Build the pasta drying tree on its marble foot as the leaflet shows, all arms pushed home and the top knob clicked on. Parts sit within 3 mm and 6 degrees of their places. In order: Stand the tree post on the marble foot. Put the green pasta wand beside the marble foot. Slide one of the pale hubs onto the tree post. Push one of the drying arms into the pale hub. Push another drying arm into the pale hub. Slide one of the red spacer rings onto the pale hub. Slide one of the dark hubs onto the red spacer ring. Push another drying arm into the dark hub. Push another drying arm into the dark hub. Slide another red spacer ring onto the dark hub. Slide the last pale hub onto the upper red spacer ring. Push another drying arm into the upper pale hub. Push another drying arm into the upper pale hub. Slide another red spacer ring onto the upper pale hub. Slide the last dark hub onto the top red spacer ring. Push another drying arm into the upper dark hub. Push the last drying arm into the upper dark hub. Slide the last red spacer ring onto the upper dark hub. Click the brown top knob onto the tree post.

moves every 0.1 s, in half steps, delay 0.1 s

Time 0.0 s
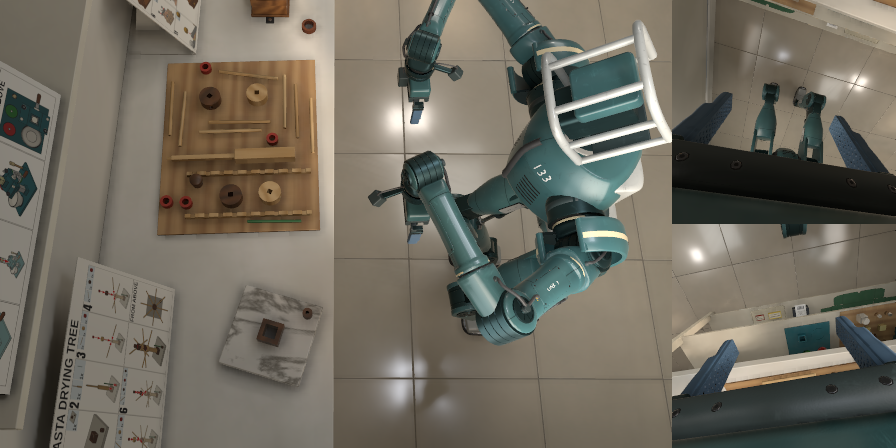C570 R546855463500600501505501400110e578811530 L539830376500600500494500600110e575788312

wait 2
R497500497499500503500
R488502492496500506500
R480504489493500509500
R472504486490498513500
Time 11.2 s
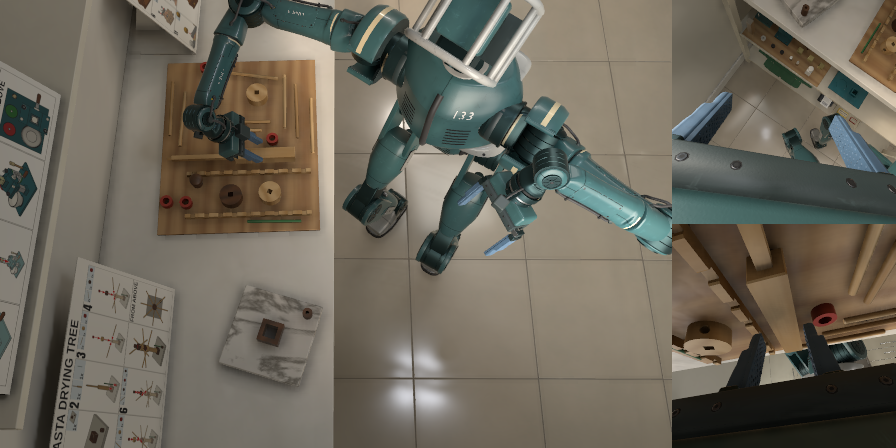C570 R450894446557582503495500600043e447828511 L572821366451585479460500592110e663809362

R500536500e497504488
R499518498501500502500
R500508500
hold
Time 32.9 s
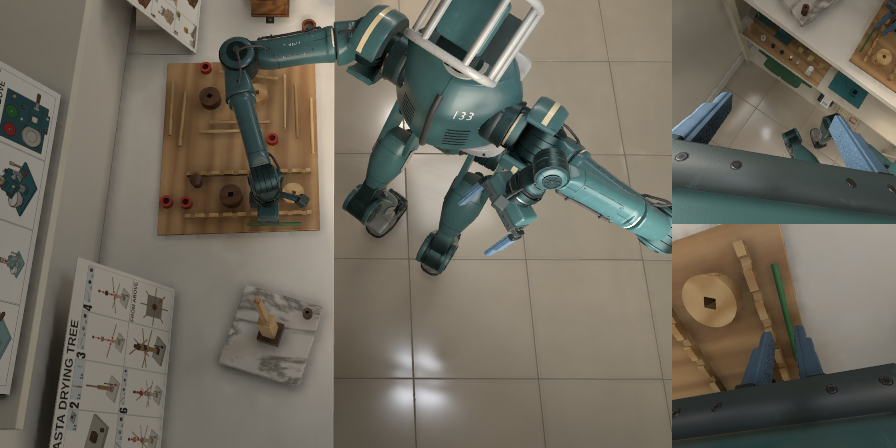C570 R460892399500600500502500400023e443828472 L572821366451585479460500592110e663809362

R502488499500500504500
R504474498499500509500
R508458499500500520500
R512454497501500532500
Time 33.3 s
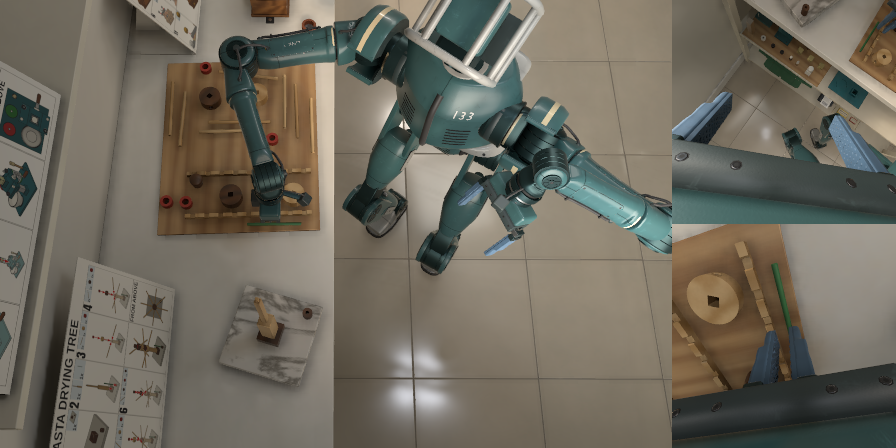C570 R461887399493600500502500400013e444825471 L572821366451585479460500592110e663809362

R515482494501500539500
R515520494500500537500
R509538496500500526500
R506532498500500515500
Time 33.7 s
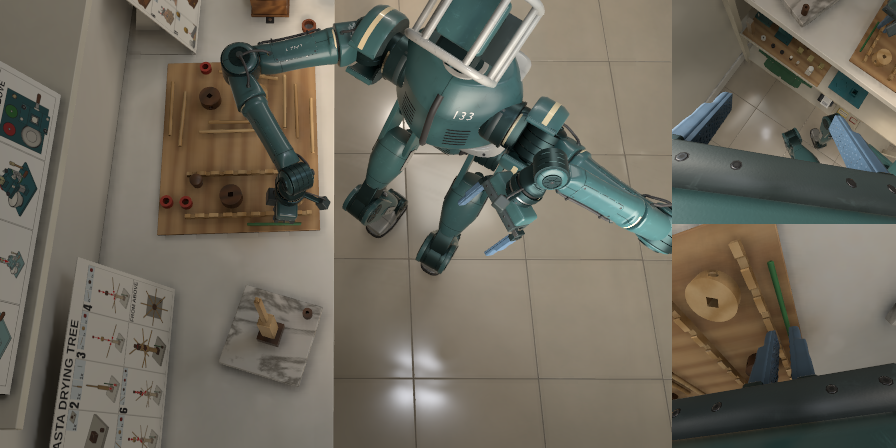C570 R463887398469595500502501400013e445824463 L572821366451585479460500592110e663809362

R502518499
R502508499499500503500
hold
hold
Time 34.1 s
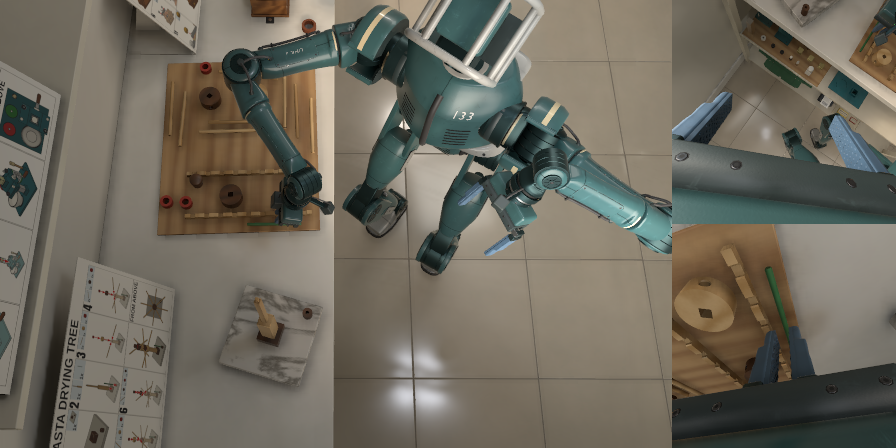C570 R464890398465594500502500400013e446825462 L572821366451585479460500592110e663809362

R501510502
R501522502
R499540503e502510495
R500550500
